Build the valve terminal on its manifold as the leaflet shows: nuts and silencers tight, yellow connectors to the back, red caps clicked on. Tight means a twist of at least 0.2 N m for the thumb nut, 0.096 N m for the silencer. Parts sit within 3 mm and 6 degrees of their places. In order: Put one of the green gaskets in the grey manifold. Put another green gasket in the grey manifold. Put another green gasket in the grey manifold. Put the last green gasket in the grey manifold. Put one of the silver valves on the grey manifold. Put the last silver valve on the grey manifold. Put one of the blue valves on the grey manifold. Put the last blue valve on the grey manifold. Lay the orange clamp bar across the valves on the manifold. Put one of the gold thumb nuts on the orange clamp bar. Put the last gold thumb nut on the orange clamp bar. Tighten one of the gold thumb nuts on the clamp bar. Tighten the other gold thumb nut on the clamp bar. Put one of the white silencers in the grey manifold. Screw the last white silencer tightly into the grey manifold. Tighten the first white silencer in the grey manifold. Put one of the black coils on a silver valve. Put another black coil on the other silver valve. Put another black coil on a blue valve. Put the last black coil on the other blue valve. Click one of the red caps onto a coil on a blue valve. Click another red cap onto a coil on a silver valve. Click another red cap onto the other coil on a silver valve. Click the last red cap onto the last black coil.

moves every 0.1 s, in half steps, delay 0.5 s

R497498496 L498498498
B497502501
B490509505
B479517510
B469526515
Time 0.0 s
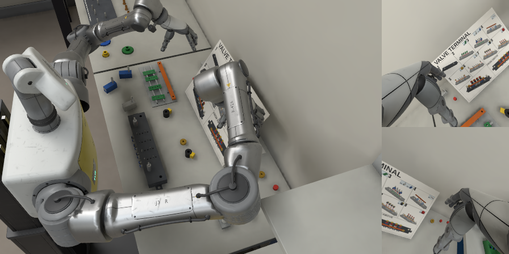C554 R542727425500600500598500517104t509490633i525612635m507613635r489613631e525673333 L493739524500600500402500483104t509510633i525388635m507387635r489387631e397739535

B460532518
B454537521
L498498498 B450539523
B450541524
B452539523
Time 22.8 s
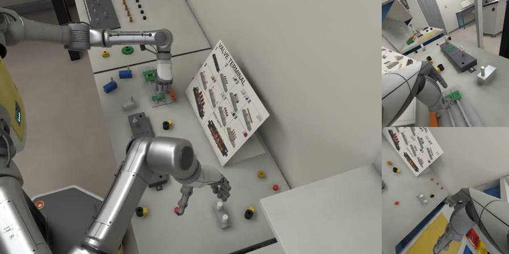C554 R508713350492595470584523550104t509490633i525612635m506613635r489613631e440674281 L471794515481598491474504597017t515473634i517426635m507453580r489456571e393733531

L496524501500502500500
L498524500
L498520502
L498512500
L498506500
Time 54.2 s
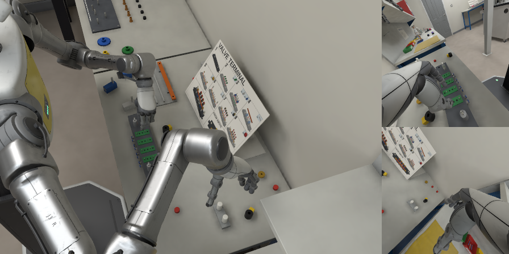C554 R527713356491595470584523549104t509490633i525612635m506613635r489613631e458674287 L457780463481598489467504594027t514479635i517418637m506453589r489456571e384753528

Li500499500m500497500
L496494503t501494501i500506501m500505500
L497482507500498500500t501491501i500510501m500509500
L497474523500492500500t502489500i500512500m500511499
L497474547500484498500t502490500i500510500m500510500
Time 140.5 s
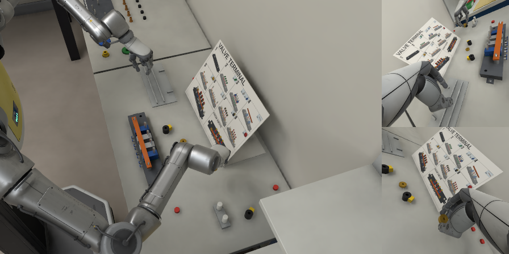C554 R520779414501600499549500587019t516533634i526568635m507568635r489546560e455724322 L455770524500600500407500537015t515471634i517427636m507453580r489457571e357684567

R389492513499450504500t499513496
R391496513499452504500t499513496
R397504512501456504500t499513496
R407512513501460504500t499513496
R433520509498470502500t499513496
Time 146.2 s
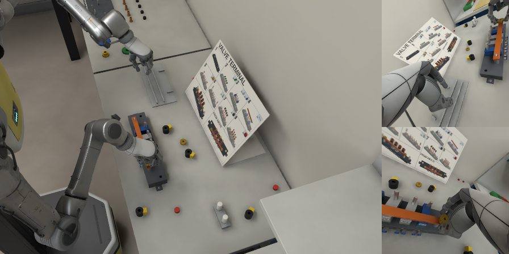C554 R466783421500600500600500497026t515529634i526571636m507572636r489546560e403766350 L455770524500600500407500537015t515471634i517427636m507453580r489457571e357684567

R570490570502432500500m500499500e600458490
R572504574502428500500
R570516574502428500500
R568528572502430500500
R563542565504436499500
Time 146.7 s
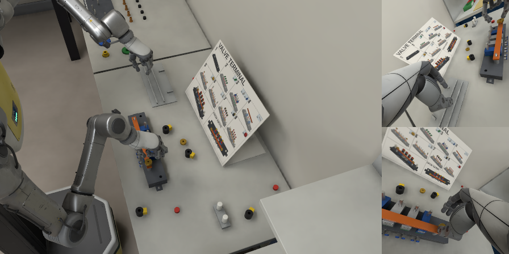C554 R470776426500600499599500513036t514525634i525577636m507577636r489544569e411764351 L455770524500600500407500537015t515471634i517427636m507453580r489457571e357684567

R556554558504442501500
R543560540504458499500
R528560524504474499500
R512548510504486499500
R502532502
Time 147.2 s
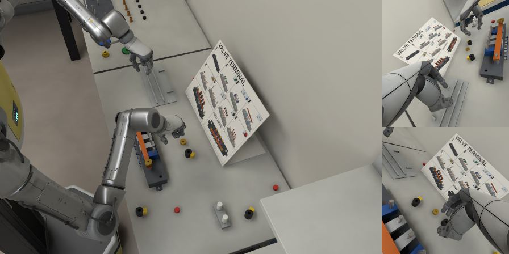C554 R488779446500600498572501569035t514525634i525577636m507576635r489544571e436752352 L455770524500600500407500537015t515471634i517427636m507453580r489457571e357684567

hold
R497504496
hold
R500500498
R500500498
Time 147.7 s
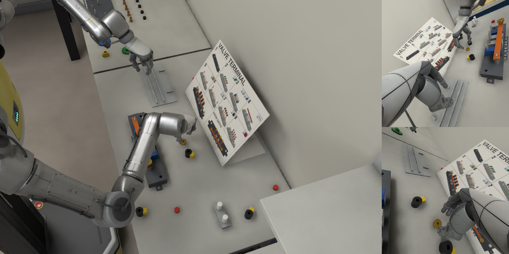C554 R498794457500600499545501590035t514525634i525577636m507576635r489544571e445745357 L455770524500600500407500537015t515471634i517427636m507453580r489457571e357684567

R499506496
R497514494502500500500
R497522494
R497524496
R500520498
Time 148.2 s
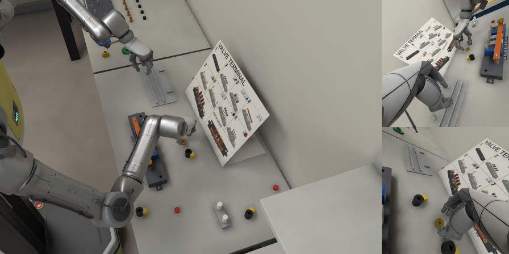C554 R498795457500600500545500589035t514525634i525577636m507576635r489544571e445746357 L455770524500600500407500537015t515471634i517427636m507453580r489457571e357684567

R500512498
hold
R497500496
hold
hold
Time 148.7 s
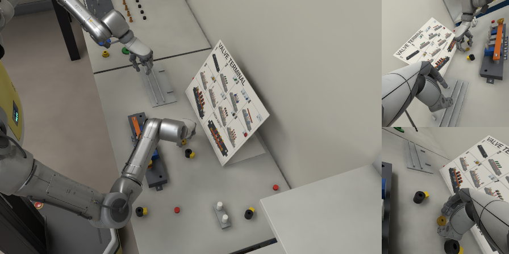C554 R498800456500600500545500589035t514525634i525577636m507576635r489544571e443747357 L455770524500600500407500537015t515471634i517427636m507453580r489457571e357684567

hold
hold
Rt501503500i500495500m500496500
Rt501505500i500494500m500495500
Ri500494500m500495500
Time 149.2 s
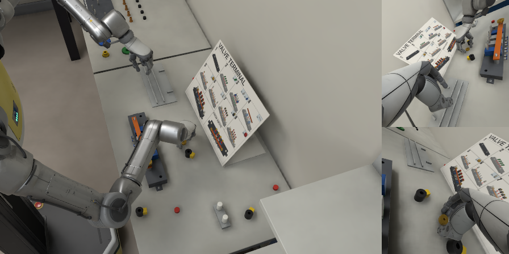C554 R498801456500600500545500589035t514525634i525577636m507576635r489544571e443747357 L455770524500600500407500537015t515471634i517427636m507453580r489457571e357684567

Rt501504500i500494500m500494500
Rt501503500i500494500m500495500
Rt501503500i500493499m500494499
Ri500498499m500498499
Rt501509498i499497499m499497499r500500498
Rt501515496i499495498m499495498r500500497
Rt501515496i499493498r500500497
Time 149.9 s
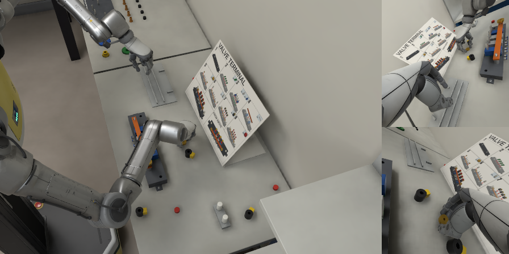C554 R498801456500600500545500589022t515530634i526568636m507569636r489544571e443747357 L455770524500600500407500537015t515471634i517427636m507453580r489457571e357684567

R500496498t501515496i499491497m500492497r500500497
R500492498t501514496r500500497
R500488498t501514496r500500497
R498486498t501514496i498492498r500501497
R498488498t501514496r500501497
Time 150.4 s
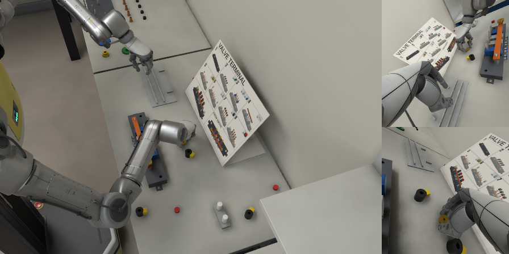C554 R498801456500600500545500589019t516532634i526567636m506568636r489544568e443747357 L455770524500600500407500537015t515471634i517427636m507453580r489457571e357684567

Rt501514496r500501497
Rt501514496r500501497
Rt501514496
Rt501514496r500501499
R498490498t501514496
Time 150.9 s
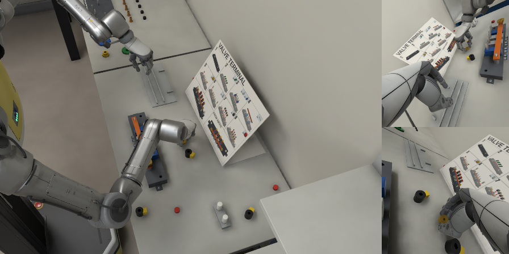C554 R498799456500600500545500589019t515532634i526566636m507567635r489545564e443747357 L455770524500600500407500537015t515471634i517427636m507453580r489457571e357684567

R494474499t501514496
R479452505500498500500t501514496m500493497
R455434513500494500500t501514496
R434426520500490500500t501514496
R419430527498486500500t501515496
R408438531498486502500t501515496
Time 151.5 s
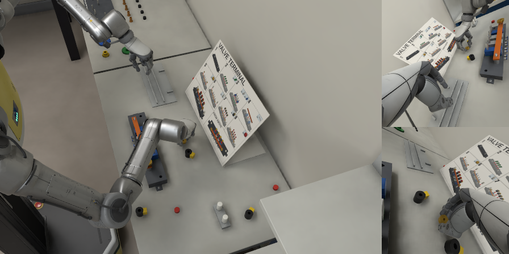C554 R498798456500600500545500589019t515532634i526566636m507567635r489546560e444746356 L455770524500600500407500537015t515471634i517427636m507453580r489457571e357684567

R402448534498484502500t501515496
R398456534498484502500t501515496
R396464536498484502500t500515496
R396480536500484502500t500515496
R402498534500484502500t500515496
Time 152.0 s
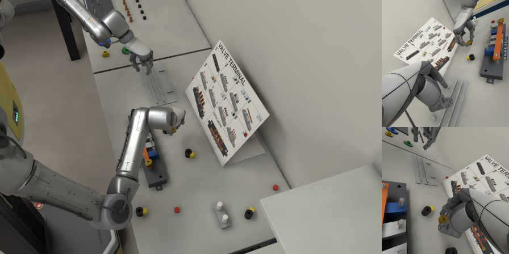C554 R483782461501600500538500593019t515532634i526566636m507567635r489546560e444746357 L455770524500600500407500537015t515471634i517427636m507453580r489457571e357684567

R423514524498488502500t500515496
R454526513t500515496
R481528505500496500500t500515496
R492520499t500515496
R497510496t500515496
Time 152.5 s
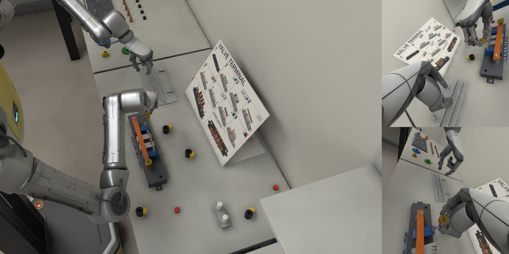C554 R457774470500600500525500597019t515532634i526566636m507567635r489546560e440749363 L455770524500600500407500537015t515471634i517427636m507453580r489457571e357684567

R499504496t500515496
R500502498t500515496
Rt500515496
Rt500515496
Rt500515496
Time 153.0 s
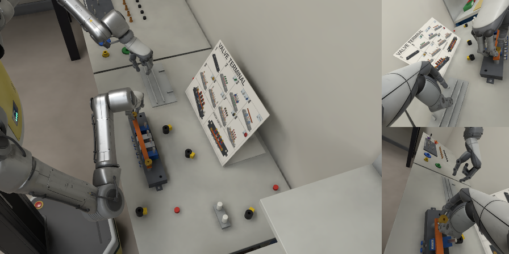C554 R448779473500600499520501598019t515532634i526566636m507567635r489546560e437752365 L455770524500600500407500537015t515471634i517427636m507453580r489457571e357684567

Rt500515496
Rt500515496
Rt500515496
R499498496t500515496
Rt500515496
Rt500515496
Rt500515496
Rt500515496
Rt500515496
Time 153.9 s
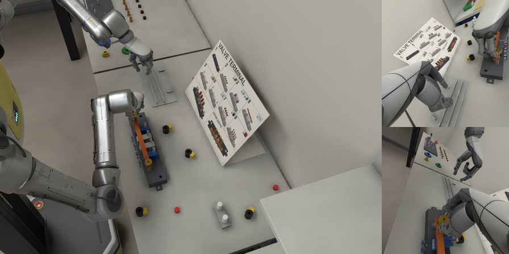C554 R449780473500600499520501598019t515532634i526566636m507567635r489546560e437752364 L455770524500600500407500537015t515471634i517427636m507453580r489457571e357684567

R500498498500500502500t500515496m500494498
R500500498503500504500t500515496
R500502498503500504500t500515496
R497504496t500515496
R497506496t500515496
R498508498t500515496
R498508498t500515496
R498506498t500515496m499493497
